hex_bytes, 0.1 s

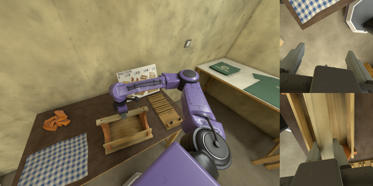R -104 513 330, 0 100 -1, -33 1 95, 30. L -488 427 -107, 0 100 0, 98 0 -21, 94. Base. Head -38 44. Camera 727, 0 69 72, 100 0 0

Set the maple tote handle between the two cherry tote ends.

80380C81F800800800FE1800800800800800800000800800800800800
